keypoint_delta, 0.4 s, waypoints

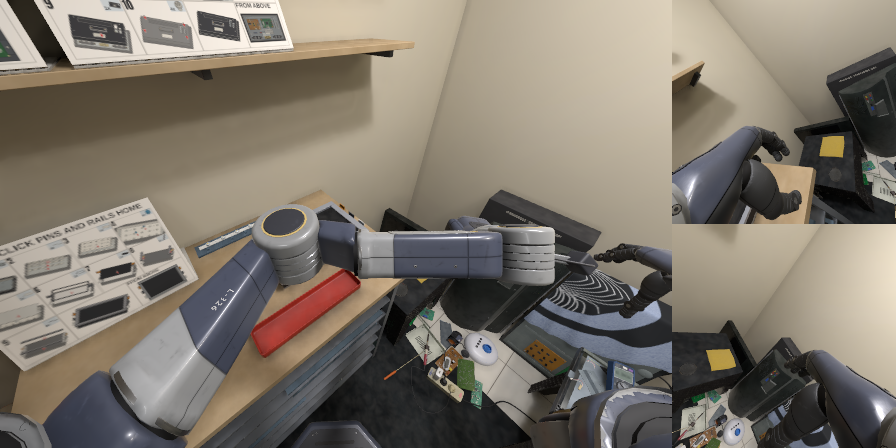R 563 396 252, 6 98 21, 27 -22 94, 96, tips 15 -12 123, 21 106 124, 4 106 125, -13 107 122, -28 104 102. L 287 395 331, 6 97 22, -26 23 -94, 50, tips 15 -14 124, 24 -80 126, 7 -79 126, -10 -40 66, -21 -40 59. Base. Camera 663, 0 68 73, 100 0 0

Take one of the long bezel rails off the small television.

R500601500 L500601500501500504499502496t500500500i500499500r500500500l500500499 B500500500
